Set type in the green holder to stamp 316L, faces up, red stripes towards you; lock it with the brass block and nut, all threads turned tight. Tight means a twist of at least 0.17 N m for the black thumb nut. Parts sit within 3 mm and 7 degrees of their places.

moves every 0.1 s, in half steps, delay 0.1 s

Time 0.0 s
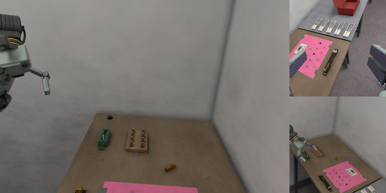C521 R430558385541560432409518462120e364593462

hold
B502503500
B508510500
B515519500
B522528500
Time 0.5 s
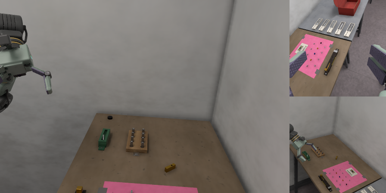C521 R433558388541560432409518462120e367593465

B526534500
B529537500
B528535500
B524531499
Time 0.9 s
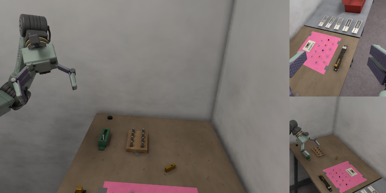C521 R446558399541560432409518462120e377593474

B519524499
B512516500
B505506500
hold
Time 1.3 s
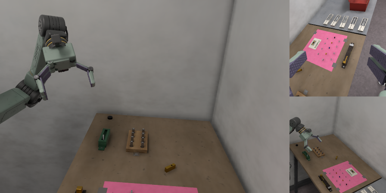C521 R455558407541560431409518462120e388593484

hold
hold
hold
hold
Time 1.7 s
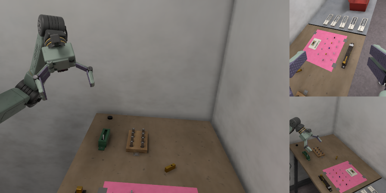C521 R454558406541560432409518462120e388593483

R502502502500498500460
R510508510500486502460
R522516520502470502460
R538530536502446504460
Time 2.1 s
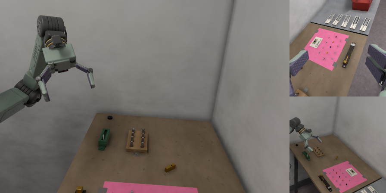C521 R455559407545561434412517456111e386593483

R553542549502428508460
R561546557500416508460
R563548559500412508460
R561548559498412508460
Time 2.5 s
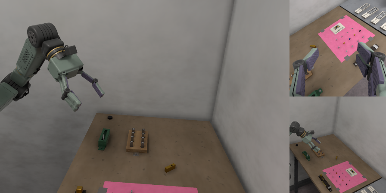C521 R466568417568564465444514418075e374588484

R561550561498410508460
R559550561496410508462
R559548559494410506500
R559548559494412504500e578406473
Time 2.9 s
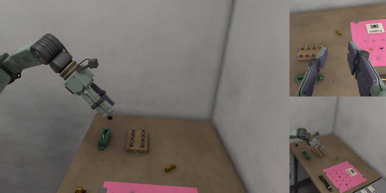C521 R479578430572569508502510400039e369568481

R559548561494410504500e624456483
R559548559492410504500e646488482
R559550557492410502500e638484470
R559550557492408500500
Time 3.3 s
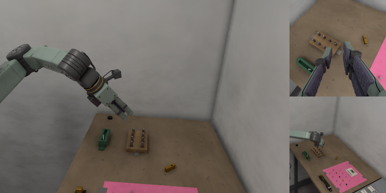C521 R491588442552573544560505420023e390557477

R557550555492410498500
R555558553492412498500e613498451
R553566551494416498500e605516453
R540562538496434496500
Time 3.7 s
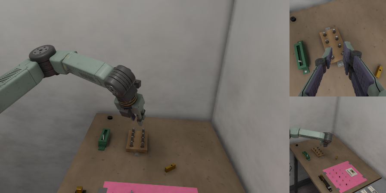C521 R503600454518577562596502471023e415554468

R528552526498454496500
R514530512498478498500
hold
hold
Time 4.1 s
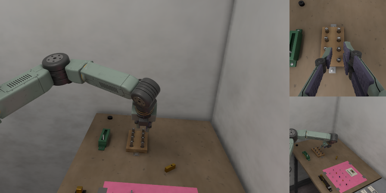C521 R508609458501578563600500499023e428560463

R500500500
R500502500
R502512500
R502526498
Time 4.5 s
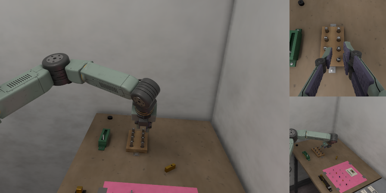C521 R508609458501578563600500498024e427560463

R504548496
R506562494
R506560494
R504544494e506506498
